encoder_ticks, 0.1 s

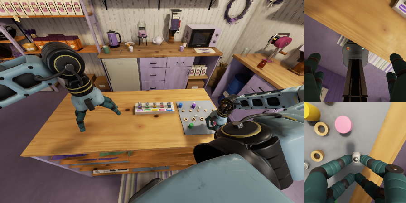R joints 43 120 -93 116 -87 41 5, 182 -535 59, 0 -1 -100, -98 20 0, 11, tips 19 -12 131, 19 15 131, -19 5 131, -19 -7 130. L joints 104 18 -86 96 -76 97 -11, 408 8 313, 0 0 -100, 0 -100 0, 112, tips 19 66 131, 19 -66 131, -19 -66 131, -19 66 131. Torso joints 835. Head -33 47. Camera 110 -37 638, 58 -37 -73, -54 -84 0
2533,3412,993,3363,1063,2510,2107,11,19,-12,131,19,15,131,-19,5,131,-19,-7,130,3227,2251,1067,3140,1182,3149,1927,112,19,66,131,19,-66,131,-19,-66,131,-19,66,131,835,1673,2583

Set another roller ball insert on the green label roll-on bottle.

2549,3367,1100,3412,1022,2616,2254,0,19,-8,129,19,6,128,-19,-2,128,-19,-1,127,3227,2250,1067,3138,1182,3149,1927,112,19,66,131,19,-66,131,-19,-66,131,-19,66,131,835,1674,2583
